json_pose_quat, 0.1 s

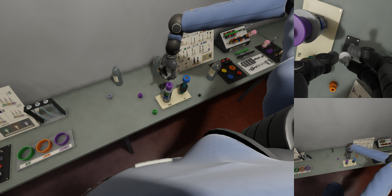R 675 -384 169, 4 1 -100, 95 32 4, 13, tips 0 -18 177, 15 18 179, -15 18 178. Base. Head -21 57. Camera 122 -34 888, 51 -19 -84, -36 -93 0
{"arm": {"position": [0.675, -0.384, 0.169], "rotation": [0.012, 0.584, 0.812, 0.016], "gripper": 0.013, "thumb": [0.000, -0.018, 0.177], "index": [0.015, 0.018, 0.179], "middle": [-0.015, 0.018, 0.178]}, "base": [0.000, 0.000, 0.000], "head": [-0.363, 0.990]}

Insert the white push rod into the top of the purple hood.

{"arm": {"position": [0.657, -0.382, 0.196], "rotation": [0.008, 0.515, 0.857, 0.021], "gripper": 0.000, "thumb": [0.000, -0.013, 0.175], "index": [0.015, 0.014, 0.178], "middle": [-0.015, 0.014, 0.177]}, "head": [-0.360, 0.989]}
